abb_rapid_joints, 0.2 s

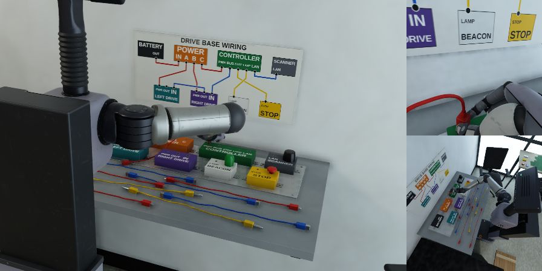R joints 90 47 62 87 15 36 -23, 668 -182 72, 56 50 -66, 70 -71 5, 3, tips 14 29 104, 13 51 105, 6 38 53, -8 36 46. Torso joints 772. Base. Camera -858 -626 735, 88 27 -38, 32 -95 5
MoveAbsJ [90.1,47.4,62.0,87.1,15.4,36.0,-23.3], vmax, fine, tool0;
g_MoveTo 3.1;
Set_thumb [14.4,28.9,104.4];
Set_index [12.9,51.4,105.2];
Set_middle [5.5,37.8,52.6];
Set_ring [-8.5,36.4,46.4];
Set_torso [772.0];
Set_base [0.0,0.0,0.0];

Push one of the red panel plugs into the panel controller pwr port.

MoveAbsJ [90.0,47.4,62.1,87.2,15.1,36.1,-23.2], vmax, fine, tool0;
g_MoveTo 0.0;
Set_thumb [15.0,40.6,100.5];
Set_index [14.3,40.0,101.5];
Set_ring [-8.4,35.8,46.9];
Set_base [-0.2,-0.1,0.0];
